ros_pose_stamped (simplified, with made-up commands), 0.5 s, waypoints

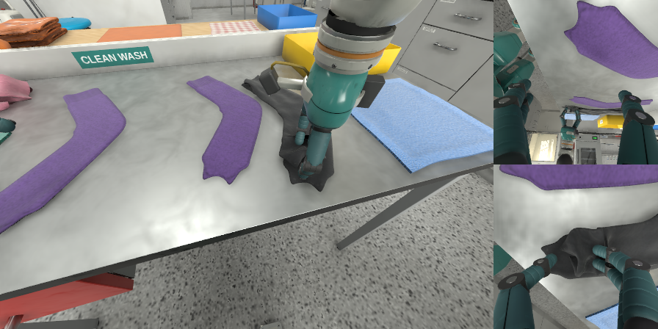R 351 -168 824, 7 -5 -100, 87 -48 9, 54, tips 0 -37 145, 12 33 147, -12 34 147. L 363 240 902, 0 -58 -81, 100 0 0, 126, tips 0 75 145, 12 -74 147, -12 -74 147. Base. Head -15 50. Camera 183 -20 1034, 62 -17 -77, -26 -97 0
right_pose: {position: {x: 0.3514, y: -0.1677, z: 0.8241}, orientation: {x: 0.859, y: 0.509, z: 0.019, w: 0.040}}
right_gripper: {position: 0.0537}
right_thumb: {thumb_x: 0.0000, thumb_y: -0.0374, thumb_z: 0.1454}
right_index: {index_x: 0.0115, index_y: 0.0333, index_z: 0.1467}
right_middle: {middle_x: -0.0115, middle_y: 0.0335, middle_z: 0.1466}
left_pose: {position: {x: 0.3625, y: 0.2400, z: 0.9021}, orientation: {x: 0.674, y: 0.673, z: -0.217, w: 0.214}}
left_gripper: {position: 0.1261}
left_thumb: {thumb_x: 0.0000, thumb_y: 0.0751, thumb_z: 0.1455}
left_index: {index_x: 0.0115, index_y: -0.0741, index_z: 0.1465}
left_middle: {middle_x: -0.0115, middle_y: -0.0741, middle_z: 0.1465}
base: {forward: 0.0000, left: 0.0000, turn_left: 0.000}
head: {pan: -0.260, tilt: 0.873}

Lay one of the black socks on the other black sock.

right_pose: {position: {x: 0.3705, y: -0.1770, z: 0.8264}, orientation: {x: 0.862, y: 0.506, z: -0.001, w: 0.008}}
right_gripper: {position: 0.0509}
right_thumb: {thumb_x: 0.0000, thumb_y: -0.0348, thumb_z: 0.1454}
right_index: {index_x: 0.0115, index_y: 0.0338, index_z: 0.1466}
right_middle: {middle_x: -0.0115, middle_y: 0.0342, middle_z: 0.1470}
left_pose: {position: {x: 0.3624, y: 0.2399, z: 0.9020}, orientation: {x: 0.674, y: 0.673, z: -0.217, w: 0.214}}
base: {forward: -0.0001, left: -0.0002, turn_left: 0.000}
head: {pan: -0.260, tilt: 0.871}
